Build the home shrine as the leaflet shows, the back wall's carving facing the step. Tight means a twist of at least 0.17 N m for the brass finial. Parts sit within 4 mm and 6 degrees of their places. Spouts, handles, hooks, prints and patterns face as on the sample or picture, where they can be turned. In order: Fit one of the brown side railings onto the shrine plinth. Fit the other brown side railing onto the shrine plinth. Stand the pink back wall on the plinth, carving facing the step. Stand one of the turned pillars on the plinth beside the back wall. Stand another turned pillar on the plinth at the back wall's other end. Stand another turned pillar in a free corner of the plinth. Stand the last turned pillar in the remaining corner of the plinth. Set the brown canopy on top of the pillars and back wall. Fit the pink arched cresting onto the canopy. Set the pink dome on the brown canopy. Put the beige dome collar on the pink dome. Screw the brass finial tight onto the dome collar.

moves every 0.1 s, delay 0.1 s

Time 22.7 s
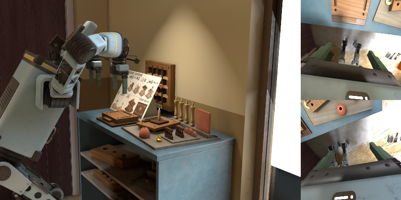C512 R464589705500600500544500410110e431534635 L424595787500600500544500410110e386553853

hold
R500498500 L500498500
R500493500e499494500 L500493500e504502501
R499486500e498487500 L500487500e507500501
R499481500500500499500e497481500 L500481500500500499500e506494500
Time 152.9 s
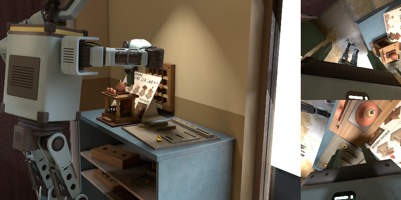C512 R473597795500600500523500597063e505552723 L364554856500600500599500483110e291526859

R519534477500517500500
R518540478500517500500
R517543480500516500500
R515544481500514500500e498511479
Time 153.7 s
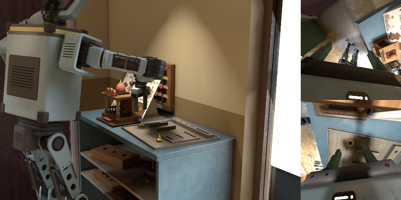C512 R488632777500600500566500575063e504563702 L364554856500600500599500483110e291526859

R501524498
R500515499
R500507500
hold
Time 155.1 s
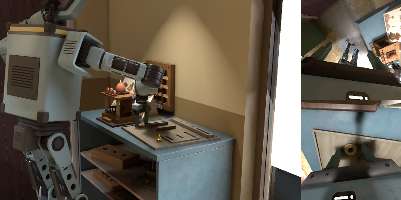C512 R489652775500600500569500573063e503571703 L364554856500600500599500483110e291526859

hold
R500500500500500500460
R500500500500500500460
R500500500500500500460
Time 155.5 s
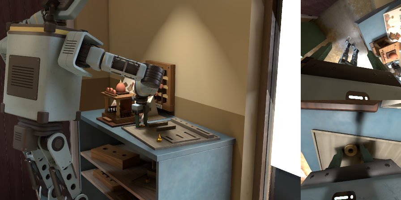C512 R489652775500600500569500573045e503571703 L364554856500600500599500483110e291526859

R500500500500500500462
hold
hold
R500490500
R499479501e503489499
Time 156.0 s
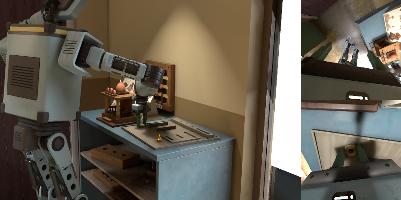C512 R489652775500600500569500573037e502571703 L364554856500600500599500483110e291526859

R497469505
R494465507
R491459511
R488455514
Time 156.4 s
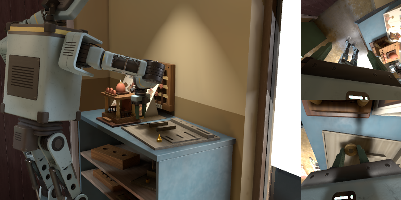C512 R487638777500600500569500573037e504566703 L364554856500600500599500483110e291526859

R487452517
R486451518e503483520
R484451520e502481524
R481453523
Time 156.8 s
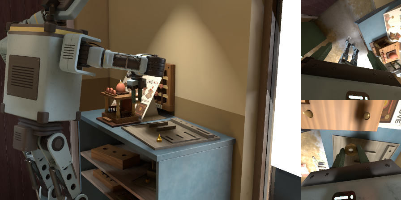C512 R482620783500600501569500573037e505560709 L364554856500600500599500483110e292526859

R479456526
R477460529
R475462532
R473464533
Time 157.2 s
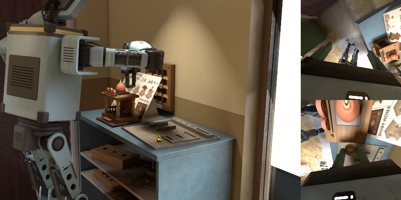C512 R472598796500600500569500573037e504553724 L364554856500600500599500483110e292526859

R473466533
R474471532e484481538
R479487526501500500500
R484503520
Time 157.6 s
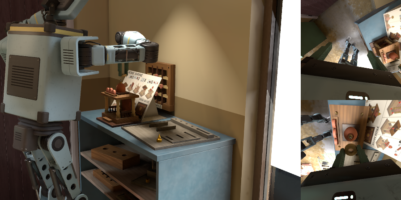C512 R461585809499600500568501573037e498546742 L364554856500600500599500483110e291526859

R491513511
R498513503
R500508500
hold
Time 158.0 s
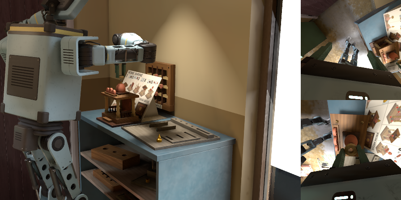C512 R457589814499600501569500573037e496547748 L364554856500600500599500483110e291526859

R500500500
hold
hold
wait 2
R501503499
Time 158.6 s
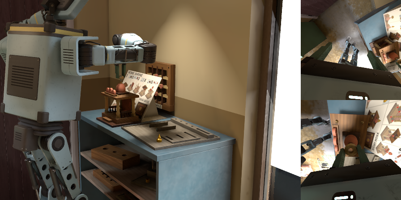C512 R457589814499600501569500573037e496548748 L364554856500600500599500483110e291526858

R502507499
R501511499
R500512500
R500511500
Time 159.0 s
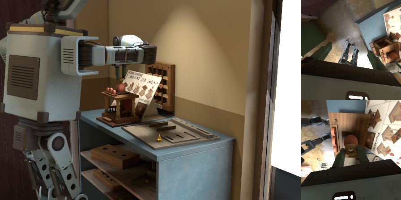C512 R457593814499600501569500573037e496549747 L364554856500600500599500483110e291526858

R500510500
R500509500
R500508500
hold
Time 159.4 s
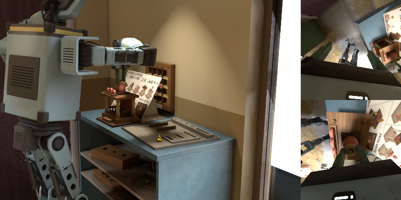C512 R457597814499600501569500573037e496551747 L364554856500600500599500483110e291526858

R500502500
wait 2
R500501500499500500526
R500500500
R500499500
